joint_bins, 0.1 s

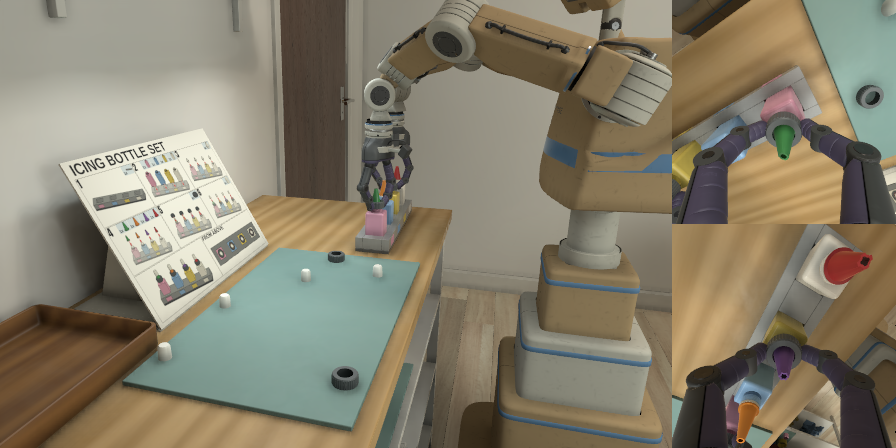R joints 109 -10 -120 54 -72 33 -52, 472 -75 108, 0 0 -100, -89 -46 0, 28, tips 0 -23 145, 0 22 146. L joints 116 -5 -130 68 -58 37 49, 468 101 107, 0 0 -100, 45 89 0, 28, tips 0 22 146, 0 -22 146. Torso joints 457. Base. Camera 229 1233 425, 27 -91 -30, -96 -28 0

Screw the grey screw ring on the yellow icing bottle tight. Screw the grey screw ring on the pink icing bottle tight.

127 128 129 126 127 128 169 26 128 128 128 128 128 128 127 128 130 127 126 127 85 26 128 128 128 128 128 128 128 128 128 128
